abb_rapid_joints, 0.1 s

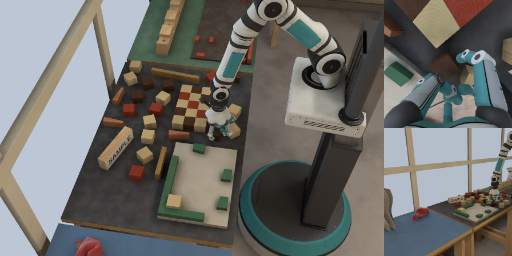R joints -21 38 126 0 16 -161, 433 144 42, 0 0 -100, -100 -4 0, 39, tips 0 28 100, 39 -13 147, 16 22 109, -16 22 109, -38 -12 147. Torso joints 771. Base. Camera 220 1347 1467, 17 -63 -76, -97 -25 -1
MoveAbsJ [-21.0,38.0,125.9,-0.3,15.9,-161.1], vmax, fine, tool0;
g_MoveTo 38.8;
Set_thumb [0.0,28.1,99.8];
Set_index [38.8,-12.8,146.5];
Set_middle [15.6,21.9,108.6];
Set_ring [-16.0,22.0,108.6];
Set_little [-38.4,-12.3,146.9];
Set_torso [771.0];
Set_base [0.0,0.0,0.0];

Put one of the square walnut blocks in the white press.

MoveAbsJ [-21.0,38.9,125.8,-0.3,14.9,-161.1], vmax, fine, tool0;
g_MoveTo 38.6;
Set_thumb [0.0,28.0,99.9];
Set_index [38.9,-12.8,146.5];
Set_middle [15.6,21.9,108.7];
Set_ring [-16.0,22.1,108.7];
Set_little [-39.1,-12.8,147.2];
Set_base [0.1,0.1,0.0];
